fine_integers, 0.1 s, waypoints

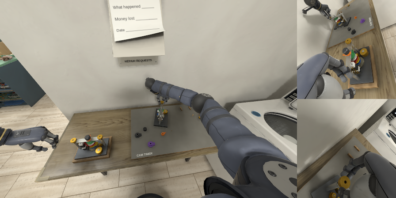R 640 -333 985, 0 0 -100, 0 -100 0, 21, tips 14 29 123, 24 64 125, 7 66 125, -10 42 56, -22 42 51. L 483 330 1043, 1 -7 -100, -20 98 -7, 18, tips 15 -30 124, 24 -63 126, 6 -63 125, -10 -40 66, -21 -39 60. Base. Camera 131 -29 1509, 71 -27 -65, -35 -94 0
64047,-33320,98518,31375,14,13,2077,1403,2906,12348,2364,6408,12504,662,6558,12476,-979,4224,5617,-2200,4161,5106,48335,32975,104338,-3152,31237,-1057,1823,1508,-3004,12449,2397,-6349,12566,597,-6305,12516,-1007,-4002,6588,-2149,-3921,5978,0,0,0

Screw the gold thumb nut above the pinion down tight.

63954,-33159,98527,31430,137,-41,677,1811,3603,12249,2266,6011,12405,562,6153,12375,-1079,4324,5517,-2125,4063,5227,48265,32924,104375,-3138,31229,-1032,1895,1432,-3074,12453,2397,-6384,12565,596,-6367,12520,-1009,-4007,6604,-2083,-3912,5885,4,1,15
